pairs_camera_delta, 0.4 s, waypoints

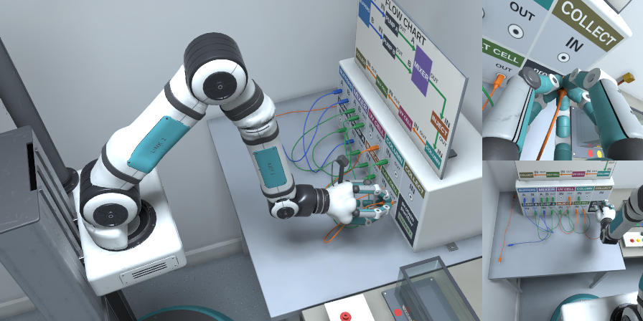R 341 101 1250, 98 4 20, 5 90 -43, 7, tips 0 -12 144, 11 -4 143, 7 9 143, -6 9 143, -11 -4 143. Camera 1170, -10 -69 -72

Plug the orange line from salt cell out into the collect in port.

position x=+25 y=-3 z=+3 rotation rx=-1.4 ry=-4.1 rz=-9.8 grip=-1 thumb thumb_x=+0 thumb_y=+18 thumb_z=-12 index index_x=-24 index_y=+8 index_z=-19 middle middle_x=-15 middle_y=-20 middle_z=-19 ring ring_x=+14 ring_y=-20 ring_z=-18 little little_x=+24 little_y=+9 little_z=-18
